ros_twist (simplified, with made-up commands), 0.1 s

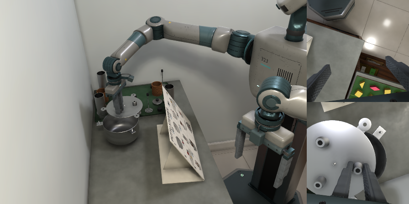R 607 -519 188, -1 0 -100, 84 55 0, 23. L 548 250 398, 0 0 -100, 0 100 0, 128. Base. Camera 1093 558 1050, -44 -69 -58, -82 57 -5

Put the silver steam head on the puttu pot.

right_twist: {linear: {x: 0.083, y: 0.038, z: -0.079}, angular: {x: 0.00, y: 0.00, z: 0.00}}
right_gripper: {position: 0.000}
left_twist: {linear: {x: 0.000, y: 0.000, z: 0.000}, angular: {x: 0.00, y: 0.00, z: 0.00}}
left_gripper: {position: 0.128}
cmd_vel: {linear: {x: 0.000, y: 0.000}, angular: {z: 0.00}}
